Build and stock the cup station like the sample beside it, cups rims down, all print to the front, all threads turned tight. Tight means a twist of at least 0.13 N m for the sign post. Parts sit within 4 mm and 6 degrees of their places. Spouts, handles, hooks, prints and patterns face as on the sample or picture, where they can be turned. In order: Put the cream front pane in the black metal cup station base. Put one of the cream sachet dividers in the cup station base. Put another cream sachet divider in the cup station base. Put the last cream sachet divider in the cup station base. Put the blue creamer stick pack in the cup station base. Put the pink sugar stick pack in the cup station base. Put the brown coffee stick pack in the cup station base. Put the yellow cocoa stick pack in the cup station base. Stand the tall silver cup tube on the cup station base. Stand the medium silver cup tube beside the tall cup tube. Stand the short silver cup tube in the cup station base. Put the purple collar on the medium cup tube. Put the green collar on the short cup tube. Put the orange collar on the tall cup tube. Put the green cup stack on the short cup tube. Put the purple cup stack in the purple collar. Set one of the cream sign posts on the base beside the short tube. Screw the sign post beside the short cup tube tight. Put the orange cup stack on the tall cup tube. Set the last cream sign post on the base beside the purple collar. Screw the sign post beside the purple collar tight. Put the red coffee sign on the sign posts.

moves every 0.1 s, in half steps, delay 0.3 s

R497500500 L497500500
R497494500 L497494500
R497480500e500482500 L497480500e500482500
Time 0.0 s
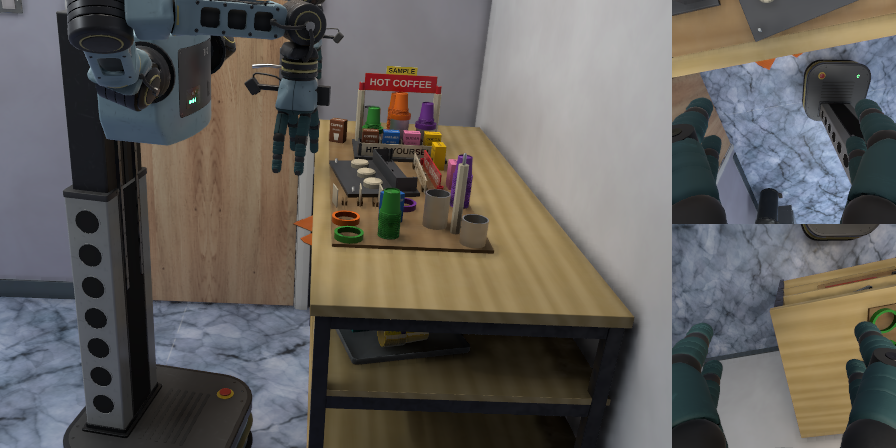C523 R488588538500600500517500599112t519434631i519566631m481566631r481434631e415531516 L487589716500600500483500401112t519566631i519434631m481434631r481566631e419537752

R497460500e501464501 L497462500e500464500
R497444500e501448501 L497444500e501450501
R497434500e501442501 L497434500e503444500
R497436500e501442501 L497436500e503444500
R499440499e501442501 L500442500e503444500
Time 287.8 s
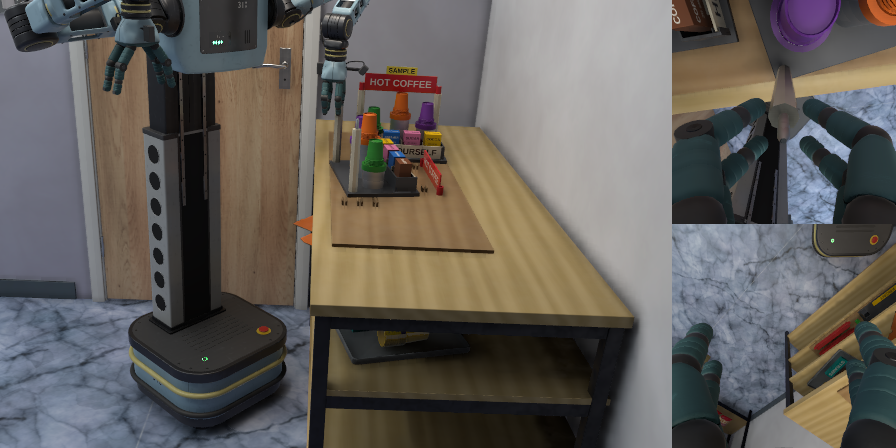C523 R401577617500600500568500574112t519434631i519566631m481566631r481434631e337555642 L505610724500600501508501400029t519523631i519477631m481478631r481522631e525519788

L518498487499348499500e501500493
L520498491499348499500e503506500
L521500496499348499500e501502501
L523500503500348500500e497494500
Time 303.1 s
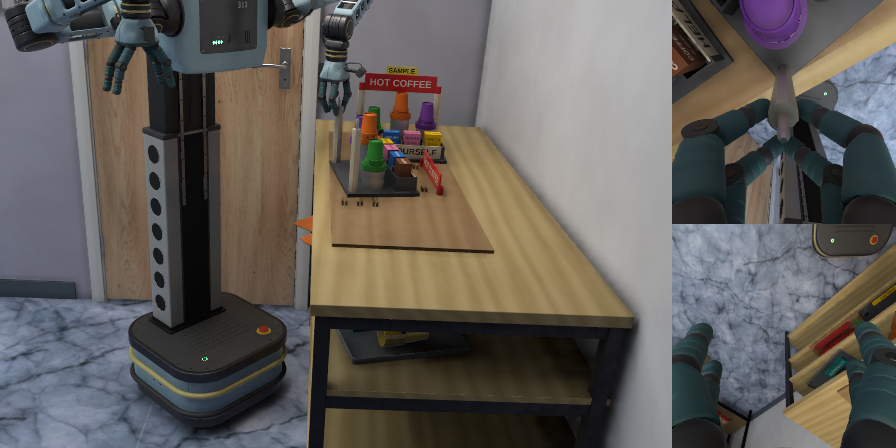C523 R401577617500600500568500574112t519434631i519566631m481566631r481434631e337555642 L506611727499600501443500418016t519516630i519483630m481495631r481505631e527524793

L504498507499536499500e502510513
L504498507499536499500e501510510
L504496507500536500500
L504496504500536500500
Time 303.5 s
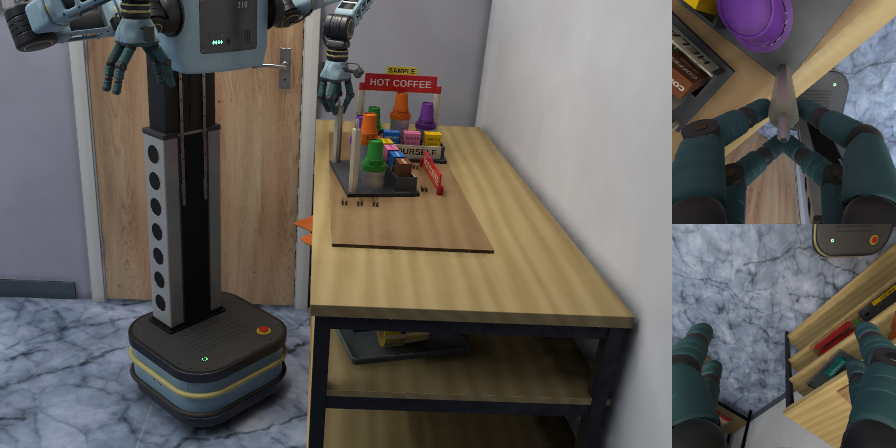C523 R401577617500600500568500574112t519434631i519566631m481566631r481434631e337555642 L506611728500600501427500431016t519516630i519483630m481495631r481505631e527525795

L504496504500536500500
L504498504499534499500
L504498504497528500500
L503496503499518501500
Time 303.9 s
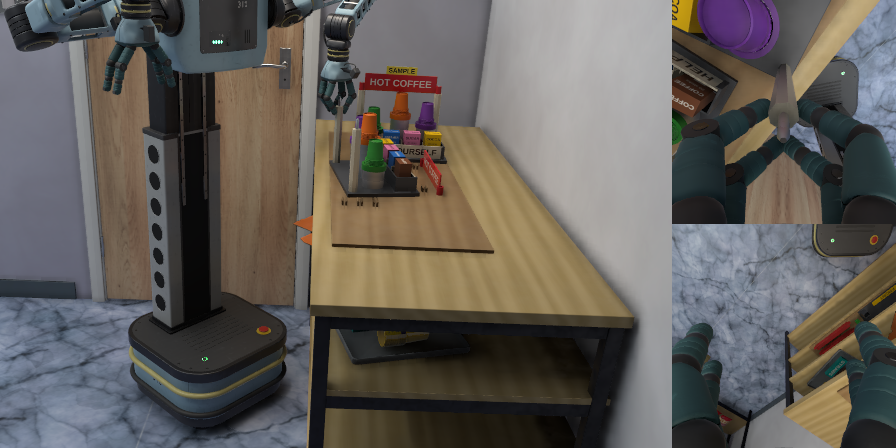C523 R401577617500600500568500574112t519434631i519566631m481566631r481434631e337554643 L507611728500600501416500446016t519516630i519483630m481495631r481505631e527526795

hold
hold
hold
L500498503499500499500t500480491i500533481
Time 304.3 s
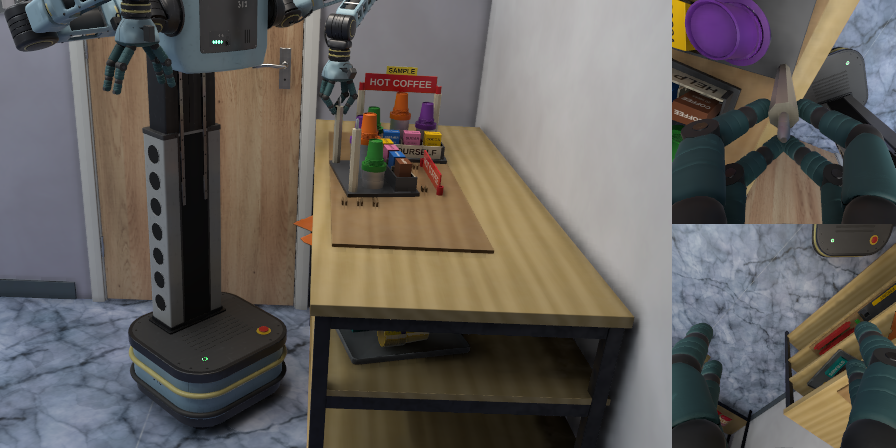C523 R401577617500600500568500574112t519434631i519566631m481566631r481434631e337554643 L507611729499600501410500457016t519516630i519483630m481495631r481505631e527526796

hold
hold
hold
L501498501500512500500
L503498503500524500500
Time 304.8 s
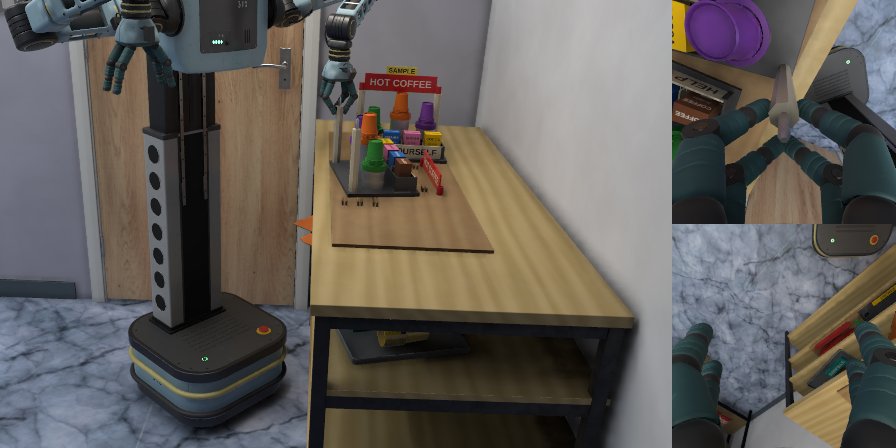C523 R401577617500600500568500574112t519434631i519566631m481566631r481434631e337554643 L507611729500600500410500457016t519516630i519484630m481495631r481505631e527526797

L504498504500532500500
L504498504500534500500
L506498503500536500500
L506498503500536500500
L506498503500536500500
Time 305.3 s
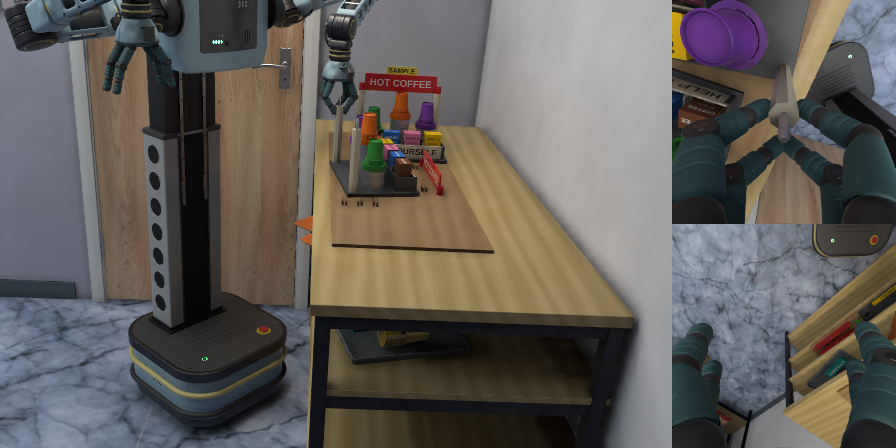C523 R401577617500600500568500574112t519434631i519566631m481566631r481434631e337554643 L508611729500600501405500469016t519516630i519484630m481495631r481505631e527526797

L506498503500536500500e501510507
L506498503500536500500
L506498503500536500500
L506498503500536500500
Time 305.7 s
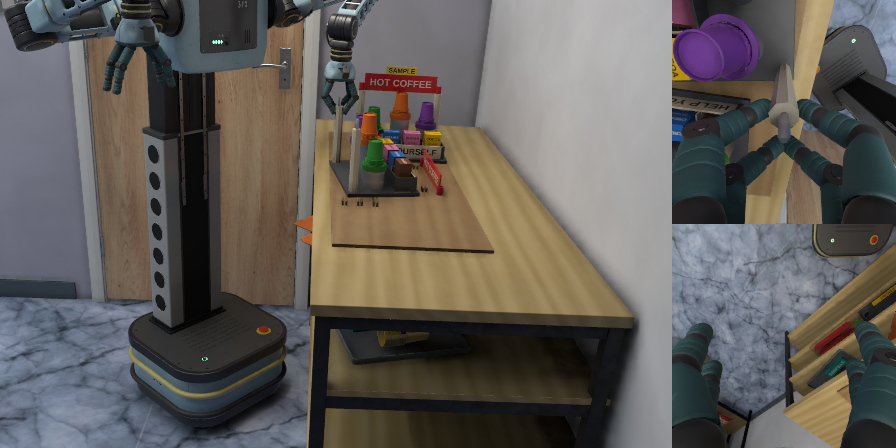C523 R401577617500600500568500574112t519434631i519566631m481566631r481434631e337554643 L509611729500600501401500489016t519516630i519484630m481495631r481505631e527527797

L506498503500536500500
L506498500499536501500
L506498500499536501500
L506498500500536500500
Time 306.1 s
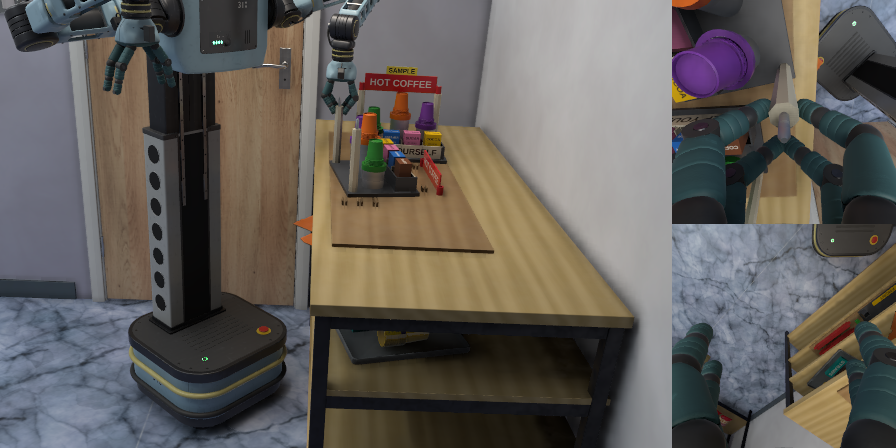C523 R401577617500600500568500574112t519434631i519566631m481566631r481434631e337555642 L510611729500600501401500510016t519516630i519484630m481495631r481505631e527528798

L506498500500536500500
L506498500500536500500
L506498500500536500500
L504498499500536500500
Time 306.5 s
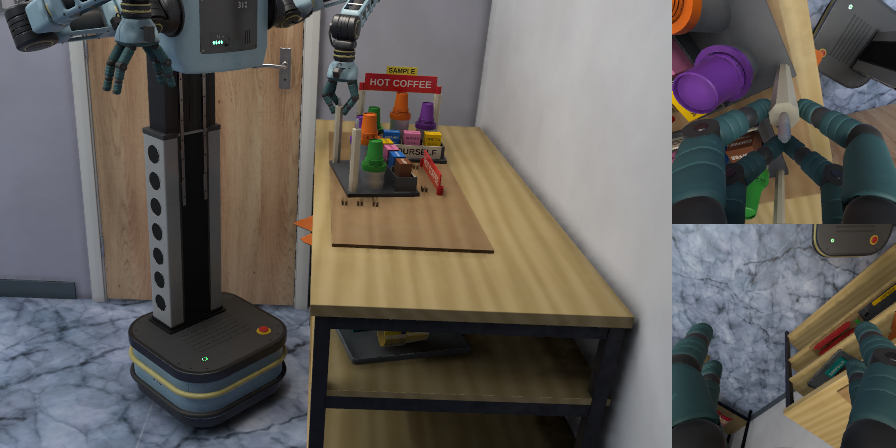C523 R401577617500600500568500574112t519434631i519566631m481566631r481434631e337555642 L511611729500600501405499531016t519516630i519484630m481495631r481505631e527528798

L504498499500536500500
L504498499499536501500
L504498499499536501500
L504498499500536500500
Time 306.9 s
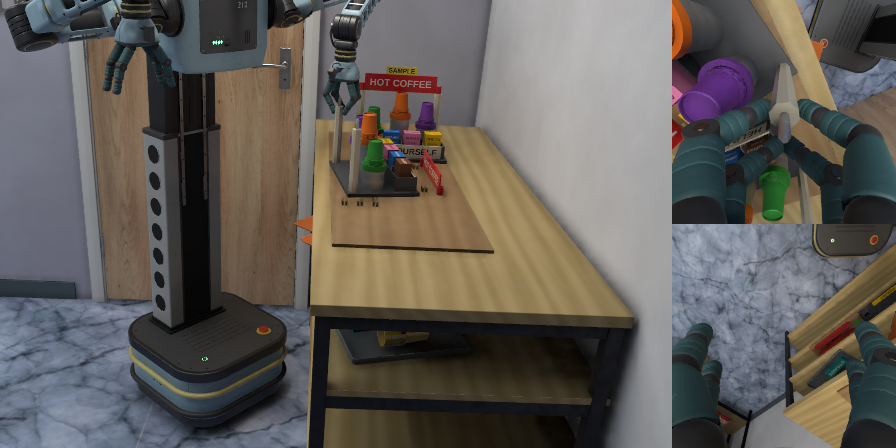C523 R401577617500600500568500574112t519434631i519566631m481566631r481434631e337555642 L512611729500600502413499550016t519516630i519484630m481495631r481505631e527528797

L504498499499536499500
L503498497499536499500e503506500
L503498497500536500500
L503498497500536500500
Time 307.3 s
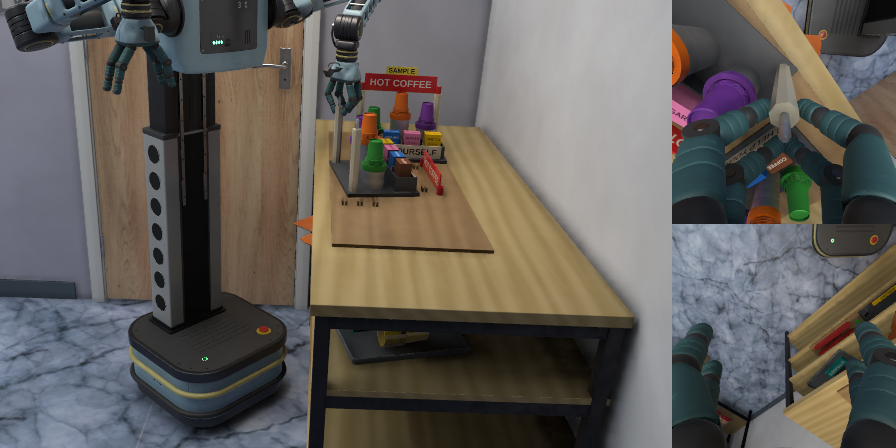C523 R401577617500600500568500574112t519434631i519566631m481566631r481434631e337555642 L513611728500600501425499567016t519516630i519484630m481495631r481505631e527528797

L503498497500536500500
L503498497500536500500
L503498497500536500500
L501498496500536500500e497484489
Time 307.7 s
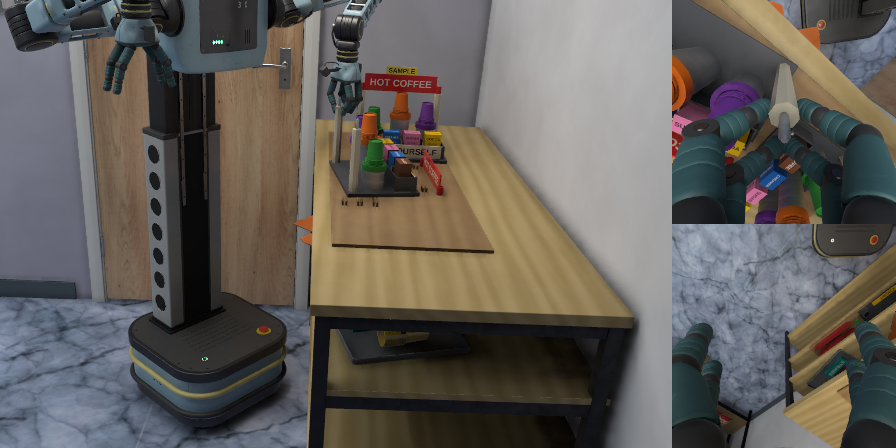C523 R401577617500600500568500574112t519434631i519566631m481566631r481434631e337554642 L513611727501600501441499580016t519516630i519484630m481495631r481505631e528528797

L501498496499536501500
L501498499499530501500
L501498499500522500500
L499500501500494500500
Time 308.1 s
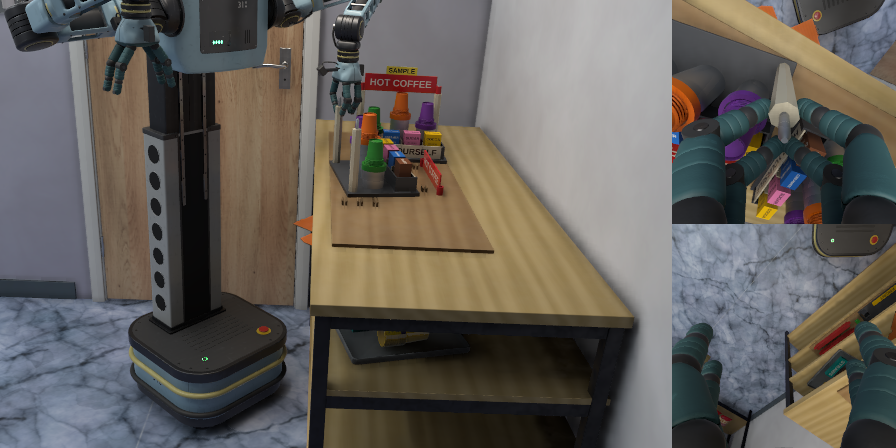C523 R401577617500600500568500574112t519434631i519566631m481566631r481434631e337555642 L514611727501600501458499591016t519516630i519484630m481495631r481505631e527527795

hold
hold
hold
hold
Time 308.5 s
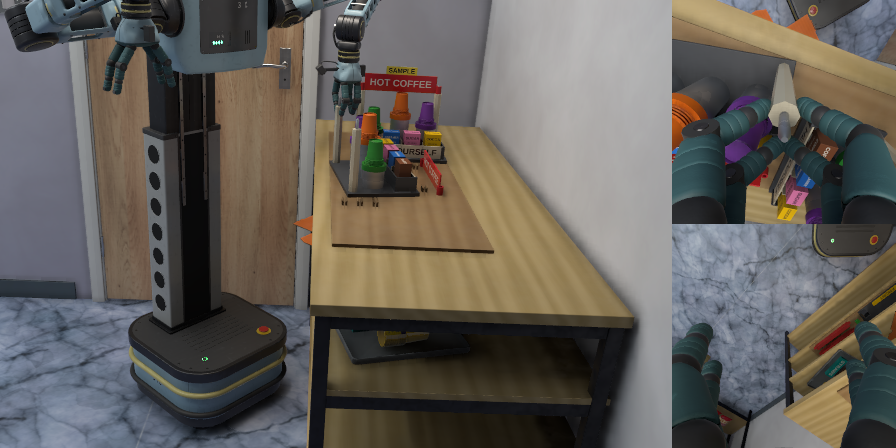C523 R401577617500600500568500574112t519434631i519566631m481566631r481434631e337555642 L514611726501600501465499593016t520516630i519484630m481495631r481505631e527526795

L499498501500508500500
L500498500500512500500i501532481
L500498500500512500500i501532481
Li501532481
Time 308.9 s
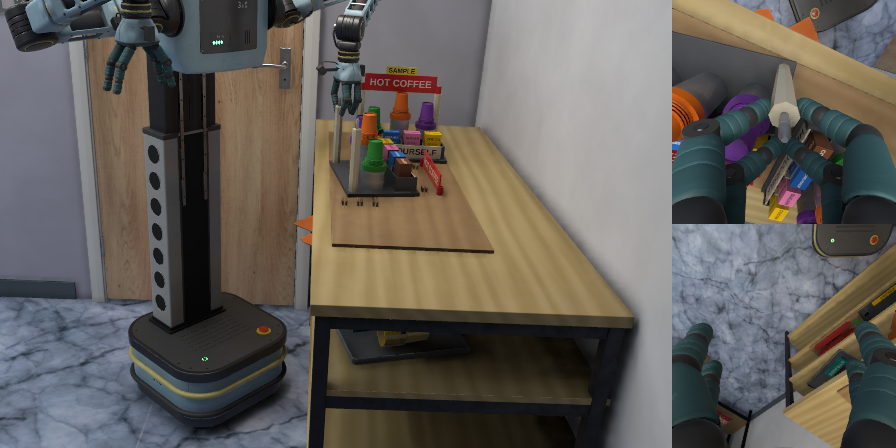C523 R401577617500600500568500574112t519434631i519566631m481566631r481434631e337555642 L514611726500600501462499592016t520516630i519484630m481495631r481505631e527526795

Li502532481
Li502532481
Li502532481
Li502532481
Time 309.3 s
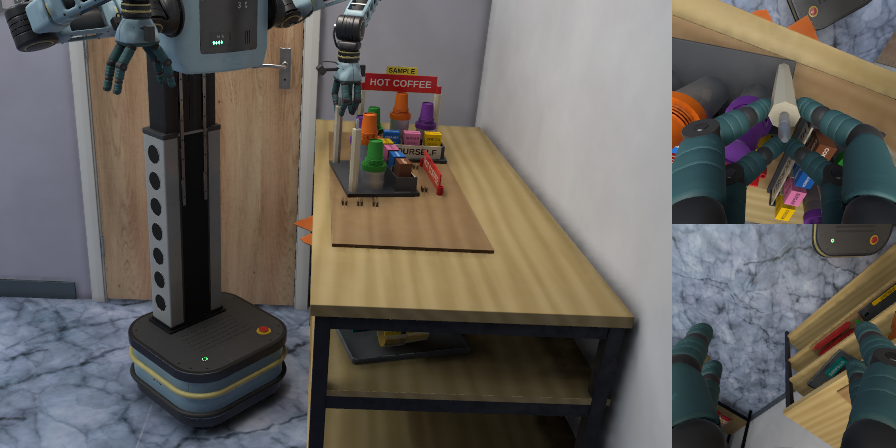C523 R401577617500600500568500574112t519434631i519566631m481566631r481434631e337555642 L514611726501600501466499594016t520516630i519484630m481495631r481505631e527526795

Lt499489496i501518492m500517490r500483490
Lt500499500i500499500m500501500r500501500
Lt500502500i500498500m500498500r500502500
L499500501t500504500i500496500m500496500r500504500
Lt499508500i500492500m500486500r500513500
Lt499509500i500492500m500485500r500515500
Lt499504500i500497500
Lt499498500i500501500
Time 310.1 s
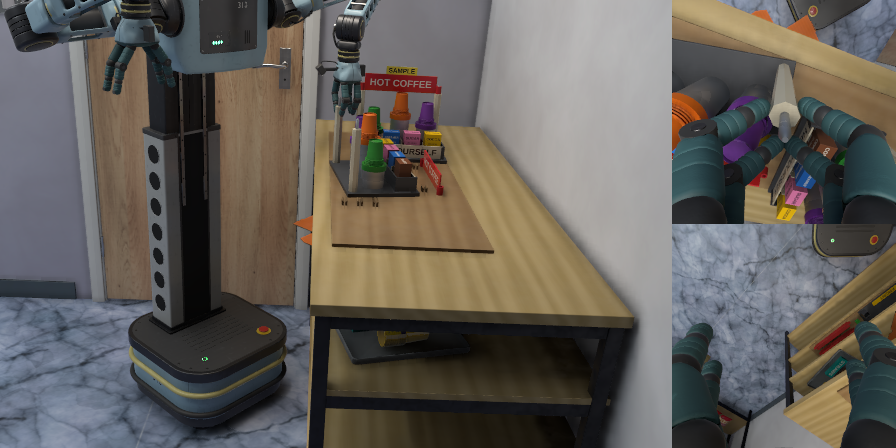C523 R401577617500600500568500574112t519434631i519566631m481566631r481434631e337555642 L514611726501600501467499594023t520520631i519480631m481492631r481509631e527526795

L499490504500498500500m500497500
L501472504500496500500
L510452507499480499500
L521436513499454499500
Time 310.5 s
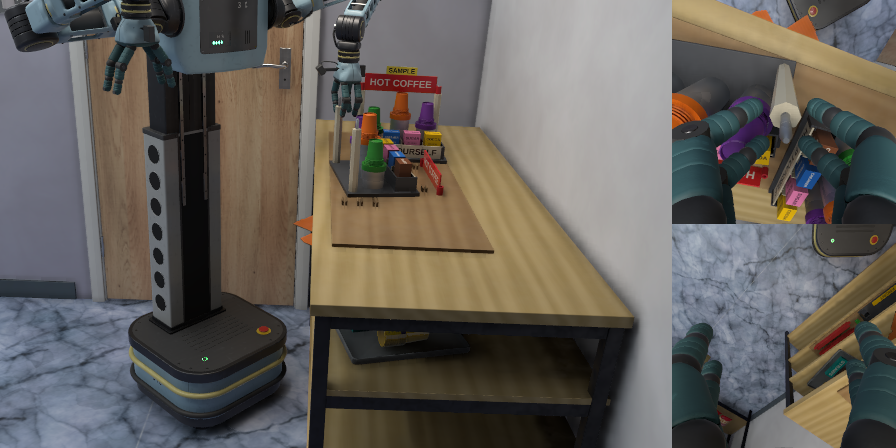C523 R401577617500600500568500574112t519434631i519566631m481566631r481434631e337555642 L514611726500600501467499594032t519524631i519476631m481478631r481522631e527526795

L536438518500426500500e486500540
L545454522500404500500e489506537
L553476526500390500500e492512531
L557496528501382499500e495514526
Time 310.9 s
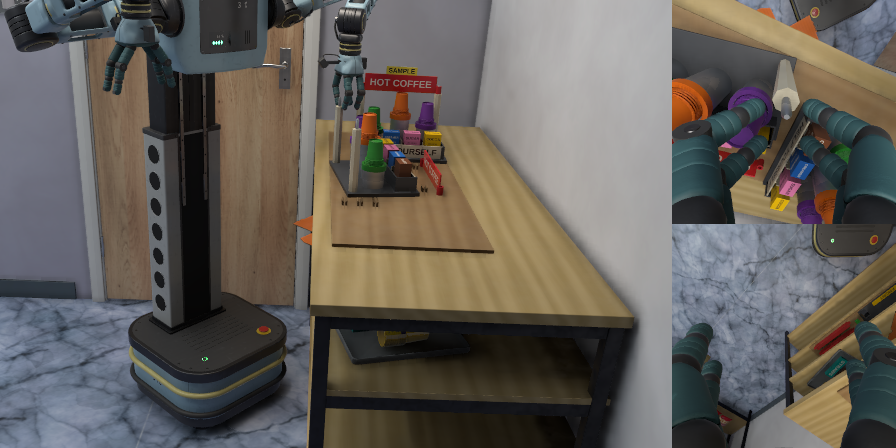C523 R401577617500600500568500574112t519434631i519566631m481566631r481434631e337555642 L516603727501600500453500588030t519523631i519477631m481477631r481523631e525525800

L557508528501380499500
L557514528500380497500
L557514528499380499500
L557514528499380499500
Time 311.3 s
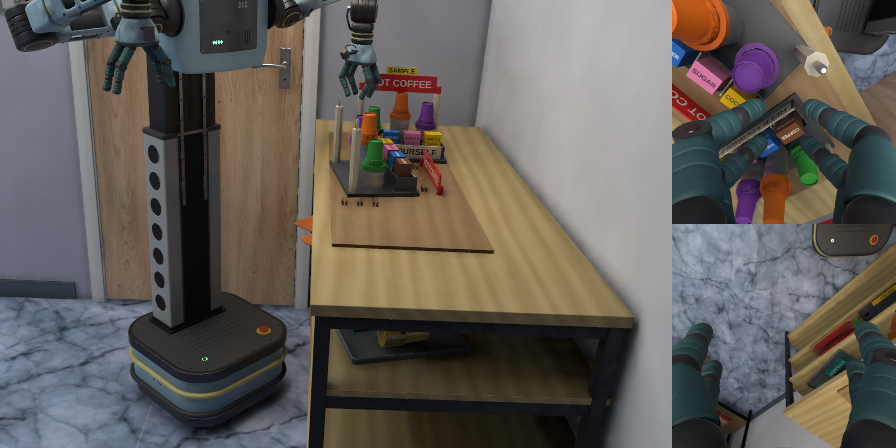C523 R401577617500600500568500574112t519434631i519566631m481566631r481434631e337555642 L526600731500600501407500537030t519523631i519477631m481477631r481523631e524528805

L557516528499380499500
L557516528501380499500e499512510
L557516525501380499500e501512504
L555516526501380499500
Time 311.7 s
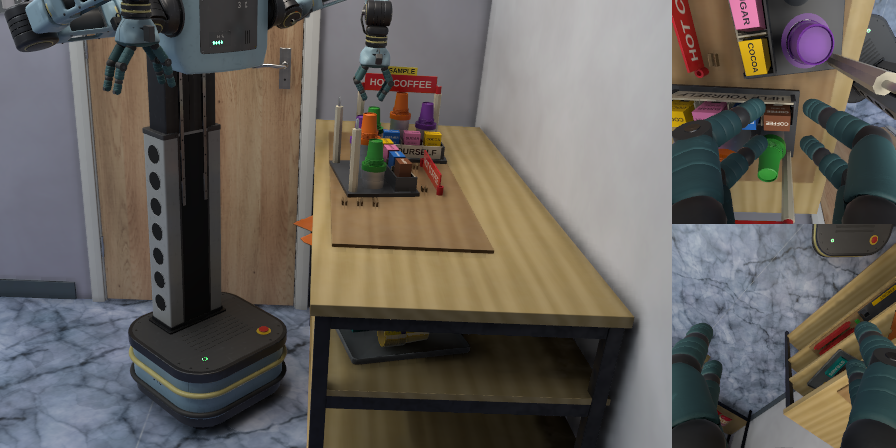C523 R401577617500600500568500574112t519434631i519566631m481566631r481434631e337555642 L535602735500600500403500478030t519523631i519477631m481477631r481523631e523530809

L555516526500380497500
L557516528500380497500
L557516528500380497500
L557516528500380497500
